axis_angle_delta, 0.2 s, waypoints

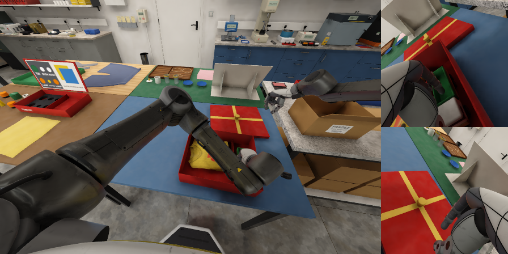R 758 -344 182, -1 -1 -100, 83 56 -1, 11, tips 15 31 134, 17 71 135, 7 47 81, -11 44 71. L 456 -204 58, 0 0 -100, -100 -1 0, 44, tips 12 -9 134, 16 -92 136, 7 -47 80, -11 -44 71. Base. Head 9 46. Camera 136 9 626, 69 11 -72, 15 -99 0

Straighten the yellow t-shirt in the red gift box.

right rotation: -1.00 -0.06 0.03 0.1; gripper: 1.2; thumb: 0.0 0.0 0.0; index: 0.0 0.0 0.0; middle: 0.0 0.0 0.0; ring: 0.0 0.0 0.0
left position: 0.1 0.0 1.7; rotation: -0.03 1.00 0.00 0.6; gripper: 4.4; thumb: 0.0 0.0 0.0; index: 0.0 0.1 0.0; middle: 0.0 0.0 -0.1; ring: 0.0 0.0 -0.1
base: 0.0 0.0 0.0
head: -0.1 0.0
